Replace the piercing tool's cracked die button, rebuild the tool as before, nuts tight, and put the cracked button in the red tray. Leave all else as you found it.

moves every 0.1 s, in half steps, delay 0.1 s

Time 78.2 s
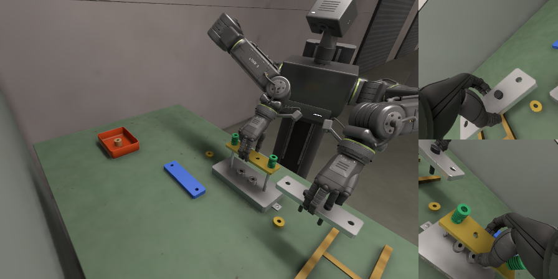C533 R538600386501600500426500433044t513510605i520566605m506566605r491536547l482535543e516526461 L564591333500600500575500566043t513489605i520433605m506433605r492464547l482465542e654545372

R503506507e501506494
R503506507e501508492
R503508507e499508492
R505510505e500510490
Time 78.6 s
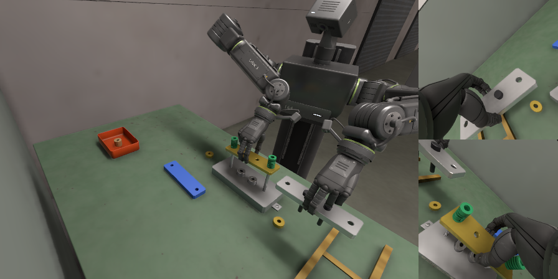C533 R538602386501600500426500433043t513511605i520567605m506567605r491536547l482535543e516526460 L564591333500600500575500566043t513489605i520433605m506433605r492464547l482465542e654545372

R505508505e500510490
R503508505e499510492
R503506507e499508494
R503506507e501508492
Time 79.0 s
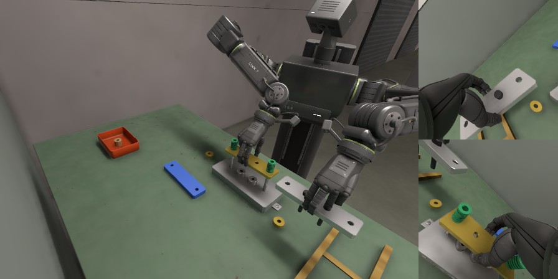C533 R538604386501600500426501433043t513511605i520566605m506567605r491536547l482535543e516528459 L564591333500600500575500566043t513489605i520433605m506433605r492464547l482465542e654545372

R503506507e499508494
R503508505e499510492
R503508505e499510492
R505508505e500510490
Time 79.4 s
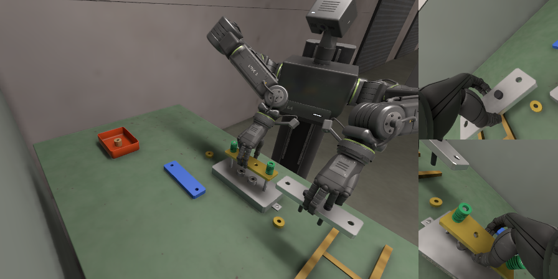C533 R538606386501600500426501433043t513511605i520566605m506567605r491536547l482535543e516529459 L564591333500600500575500566043t513489605i520433605m506433605r492464547l482465542e654545372

R503508507e499508492
R503508507e499508492
R503508507e501510492
R505508505e501510492
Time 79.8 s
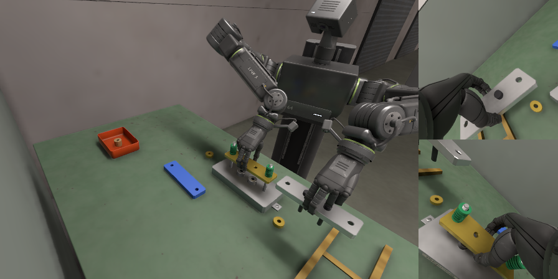C533 R538609386501600500426501433043t513511605i520566605m506567605r491536547l482535543e515530458 L564591333500600500575500566043t513489605i520433605m506433605r492464547l482465542e654545372

R505508505e501510492
R505508505e499508492
R503508507e499508492
R503508507e499508492
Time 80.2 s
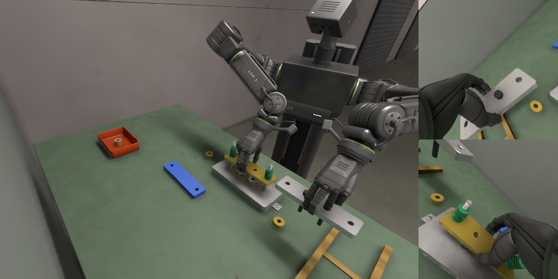C533 R538611386501600500426500433043t513511605i520567605m506567605r491536547l482535543e515531457 L564591333500600500575500566043t513489605i520433605m506433605r492464547l482465542e654545372

R503508507t502532491m498483495e499512492
R503508505e501510492
R503508505e501510492
R503506507e501510492
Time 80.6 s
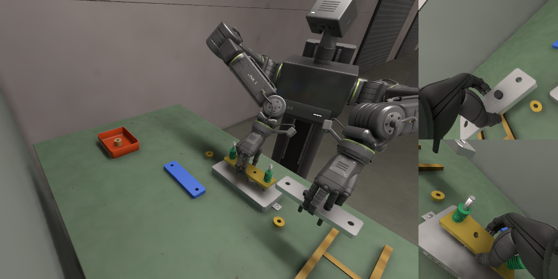C533 R538614386501600500426501433043t513511605i520567605m505567605r491536547l482535543e515532456 L564591333500600500575500566043t513489605i520433605m506433605r492464547l482465542e654545372

R503506507e499510492
R503508505e499510492
R501508504e499510492
R501508504e501510492
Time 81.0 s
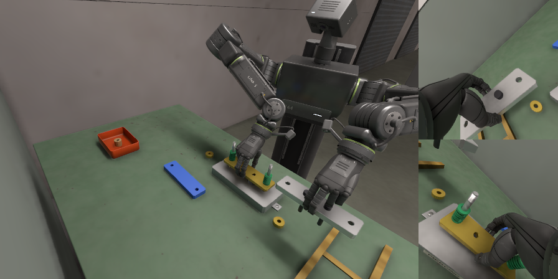C533 R538616386501600500426501433043t513511605i520567605m505567605r491536547l482535543e515533455 L564591333500600500575500566043t513489605i520433605m506433605r492464547l482465542e654545372

R501504504e501510494 Lt502465489i499518497
Re501508494
hold
R501494504
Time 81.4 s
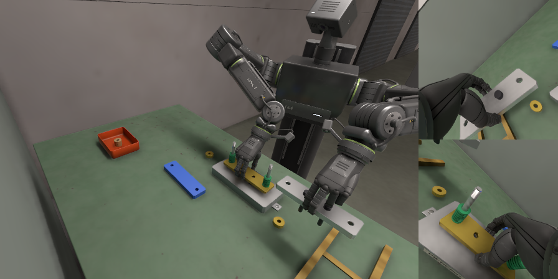C533 R538618386501600500426501433043t513511605i520566605m505566605r491536547l482535543e515534454 L564591333500600500575500566043t512489605i521433606m506433605r492464547l482465542e654545372

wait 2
R501498504t501519497i499490499m500490498
Rt500502500i500499500m500499500
Rt500499500i500501500m500501500
Rt500499500i500501500m500501500
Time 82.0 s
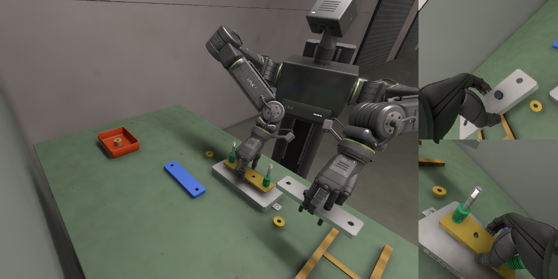C533 R538618386501600500426500433045t513510605i520567606m505567606r491536547l482535543e515534454 L564591333500600500575500566043t512489605i521433606m506433605r492464547l482465542e654545372

Rt500499500i500502500m500502500 Lt504465489i498518496m498518494
R500494502t500498500i500502500m500502500
R500482502t500493500i500508500m500508500r500499502l500499502
R498468502t500489500i500512500m500512500r500498505l500499504
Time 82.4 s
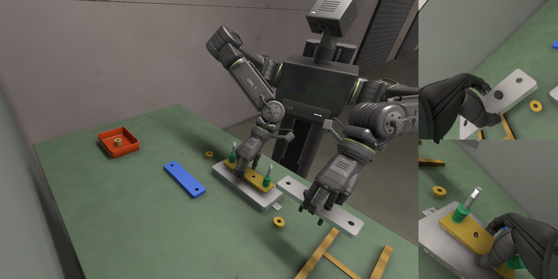C533 R538618386501600500426501433050t513508605i520570606m505570606r491536547l482535543e515534454 L564591333500600500575500566043t512489605i521433606m505433605r492464547l482465542e654545372

R484460499t500488500i500512500m500513500r500500504
R465460492m500508499r500500502e494486519 L501488506
R436470482r500500502l501499503e477508524 L498470512
R411480476500502500500t500500499e463530526 L492452523
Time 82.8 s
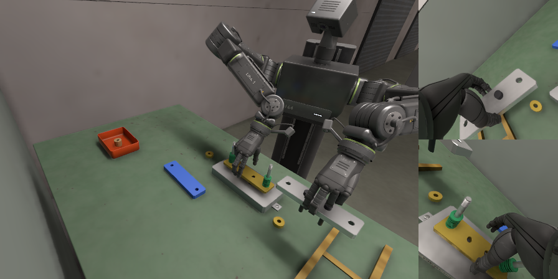C533 R536612385501600500426501433076t513495605i520583606m505583606r491535551l481534546e514532457 L564591333500600500575500566043t512489605i521433606m505433605r492464547l482465542e654545372

R391492474t500501500e455546524 L477436551
R380500476500502502500r500500502l500500502e453556524 L459432582
R378508480500502502500e460554521 L448440608
R377514486r500500502e466552518 L441452624
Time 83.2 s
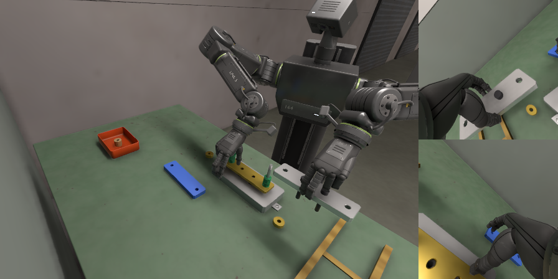C533 R519610380501600500425501434076t513495605i520584606m505584605r492534553l482533549e508538461 L561583340500600500575500566043t512489605i521433606m505433605r492464547l482465542e653540373

R377522496500502502500e466556522 L438470629
R381528507e467554525 L438484629
R398536524500502502500e468548531 L438500629
R418540538500502502500 L440512627
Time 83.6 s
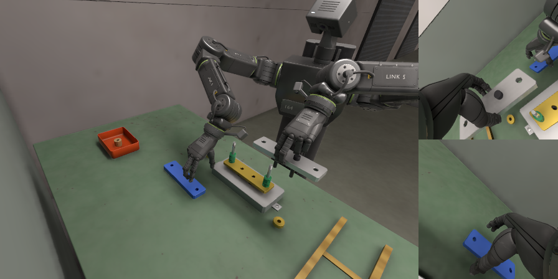C533 R499614378501600501425501434076t513495605i520584606m505584605r492534555l482533550e501546466 L551578360500600500575500566043t512489605i521433606m505433605r492464547l482465542e645533378

R449540548 L446534618
R473534548500502502500 L453550603e431504522
R492524535 L468562574e445512514
Re494514511 L484560544e462518505
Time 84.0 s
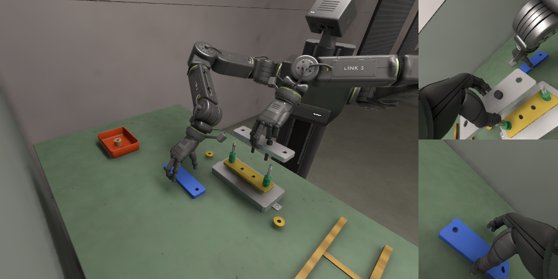C533 R487620385501600501424501435076t513495605i520584606m505584605r492534555l482533550e497552473 L541584380500600500575500566043t512489605i521433606m505433605r492464547l482465542e633531382

L497540518e480516500
Le490510498
L504500503
hold
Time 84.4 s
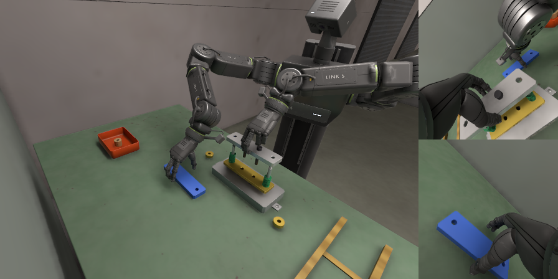C533 R487622387500600501424501435076t513495605i520584606m505584605r492534555l482533550e496553474 L538592386500600500575500566043t512489605i521433606m505433605r492464547l482465542e629533383

hold
hold
hold
hold
R506496499 L506492499
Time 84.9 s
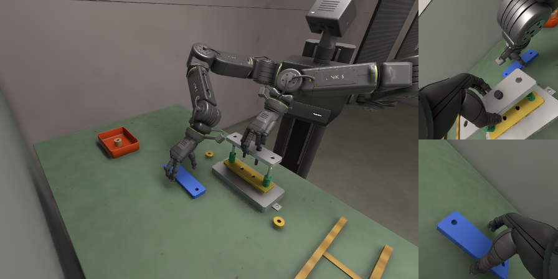C533 R487622387500600501424501435076t513495605i520584606m505584605r492534555l482533550e496553474 L538593386500600500575500566043t512489605i521433606m505433605r492464547l482465542e629533383

L507492497
Lt504465489i497519496
hold
hold
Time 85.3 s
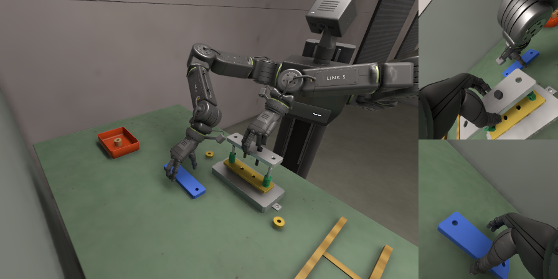C533 R487622387500600501424501435076t513495605i520584606m505584605r492534555l482533550e496553474 L538593385500600500575500566043t513489605i520433606m505433605r492464547l482465542e629534382

L504492503
hold
L504492503500502500500
L504492503504506501500
L502494502504508501500
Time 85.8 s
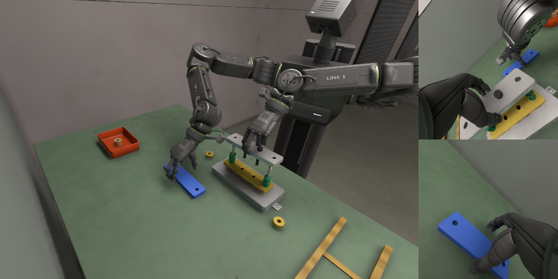C533 R487622387500600501424501435076t513495605i520584606m505584605r492534555l482533550e496553474 L538593385500600500575500566043t514489605i519433606m504433605r492464547l482465542e629534382

L502500500
L504504501t501465489m501517495
L504506501
L504506503
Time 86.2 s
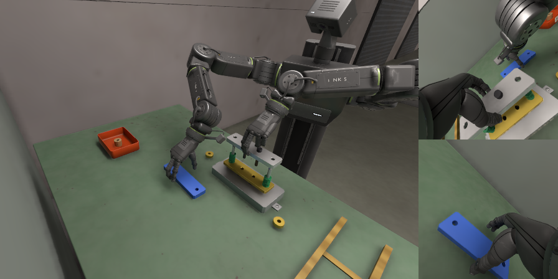C533 R487622387500600501424501435076t513495605i520584606m505584605r492534555l482533550e496553474 L538594385500600502577499563043t513489605i519433606m504433605r492464547l482465542e630535382

L504506503
L504508503
L504510503
L504514501
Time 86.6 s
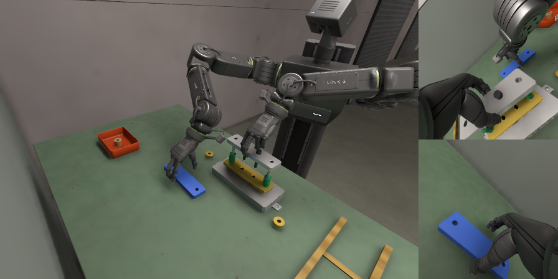C533 R487622387500600501424501435076t513495605i520584606m505584605r492534555l482533550e496553474 L538595385500600502577499563043t512489605i519433606m506433605r492464547l482465542e629536381

L504518501
L502494500
hold
hold
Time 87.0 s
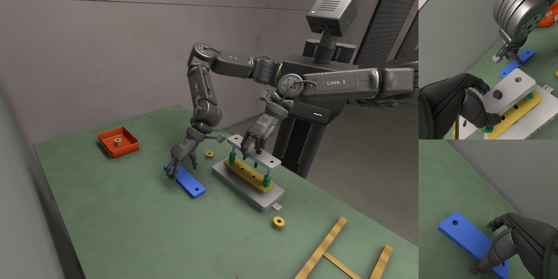C533 R487622387500600501424501435076t513495605i520584606m505584605r492534555l482533550e496553474 L538595385499600502577500563043t511489604i519433605m506433605r492464547l482465542e629536381

hold
hold
hold
L506492503500498502500
L506488501500494502500
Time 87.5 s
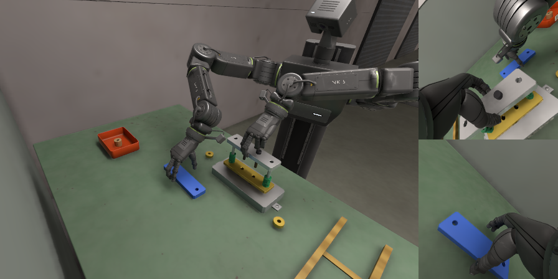C533 R487622387500600501424501435076t513495605i520584606m505584605r492534555l482533550e496553474 L538595385500600502577499563043t511489604i519433606m506433605r492464547l482465542e629536381

L506484501500492500500
L504482501500492500500
L504484503
hold
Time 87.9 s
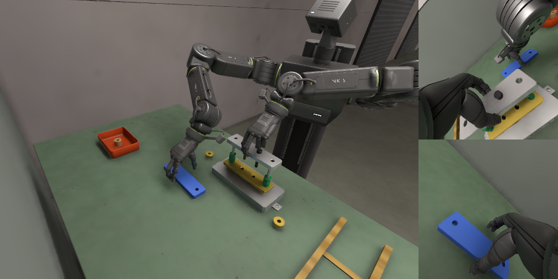C533 R487622387500600501424501435076t513495605i520584606m505584605r492534555l482533550e496553474 L538594385500600502575499566043t511489604i519433606m506433605r492464547l482465542e629535382

hold
hold
Lt505465489i499518496
L502492502500498500500
L502494502
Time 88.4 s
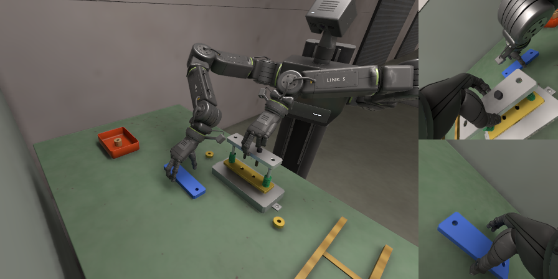C533 R487622387500600501424501435076t513495605i520584606m505584605r492534555l482533550e496553474 L538594385500600502574499567043t512489605i520433606m506433605r492464547l482465542e629535382

L502500502
L504504501
L504508501
L504508501
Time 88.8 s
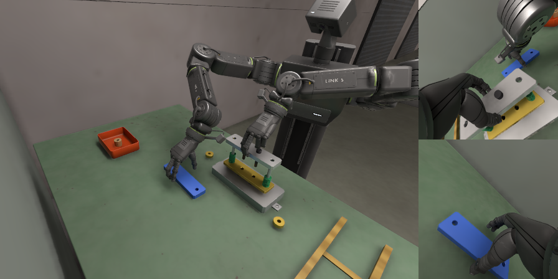C533 R487622387500600501424501435076t513495605i520584606m505584605r492534555l482533550e496553474 L538595385500600502574499568043t513489605i520433606m506433605r492464547l482465542e629535382

L504508503
L504508503
L504508503
L504506503
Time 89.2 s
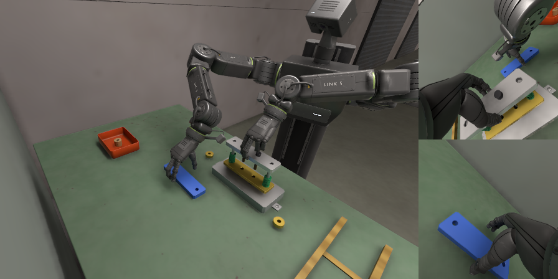C533 R487622387500600501424501435076t513495605i520584606m505584605r492534555l482533550e496553474 L538597385500600502574499567043t512489605i520433606m506433605r492464547l482465542e628537381

L504506503
L504508503
L504508501
L504508501
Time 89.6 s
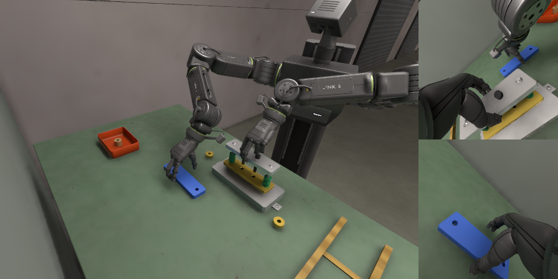C533 R487622387500600501424501435076t513495605i520584606m505584605r492534555l482533550e496553474 L538600385500600502574499567043t512489605i520433606m506433605r492464547l482465542e628538381

L504508501
L504508503e496504499
L504508503e494504501
L502506502e494504501
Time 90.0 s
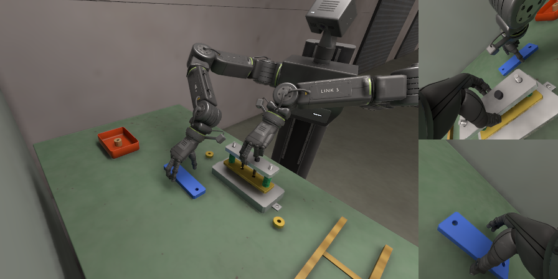C533 R487622387500600501424501435076t513495605i520584606m505584605r492534555l482533550e496553474 L538603385500600502574499567043t512489605i520433606m506433605r492464547l482465542e627539381

L502506502e496506499
L502506502e496508497
L504508503e496508497
L504506503e496510497
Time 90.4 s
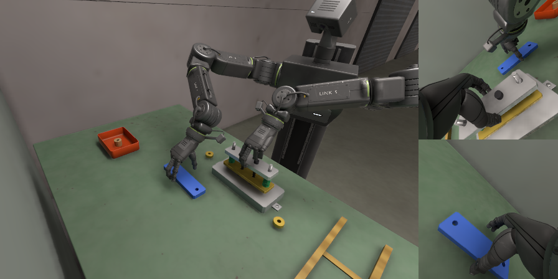C533 R487622387500600501424501435076t513495605i520584606m505584605r492534555l482533550e496553474 L538605385500600502574499567043t512489604i520433606m506433605r492464547l482465542e627540380

Le498506500
hold
hold
hold
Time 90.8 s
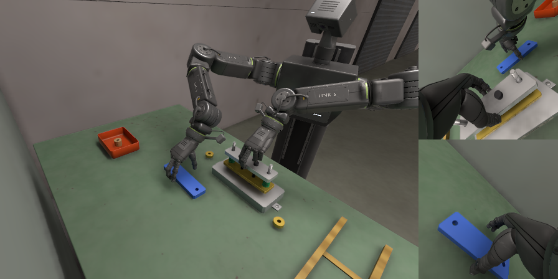C533 R487622387500600501424501435076t513495605i520584606m505584605r492534555l482533550e496553474 L538606385500600502574499567043t512489604i520433606m506433605r492464547l482465542e627541380

R502510502t500502500i500498500m500497501 L504498501t503473494i499514498m499514496
R502524502t500508500i500493500m500491501 Lt501490499i500505500m500505499
R502530502t500511500i500489500m500488500 L504496501t500501500i500499500m500499500
R502528500t500511500i500490500m500489500 Lt500501500i500499500m500499500
R502516500t499510500i500490500m500488500 Lt500501500i500498500m500498500
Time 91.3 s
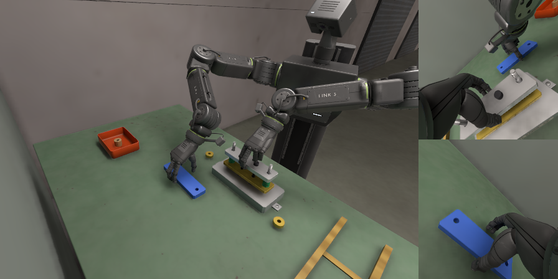C533 R487625387500600501424501435062t513502605i520577606m505576606r492534555l482533550e496555473 L538606385500600502574499567046t512490605i521432606m506432606r492464547l482465542e627541380

Rt499511500i500490500m500488500 L502496500t500502500i500498500m500498500
Rt500510500i500490500 L502484500t500506500i500495500m500495500r500501501l500500501
Rt500504500i500499500m500497499 L504466501t501507500i499493500m500493500l500501503
Rt501518497i499494499m500491497r500500498l501500498 L508448489500508500500t501504500i499496500m500496500r500502505l501502505e520478500
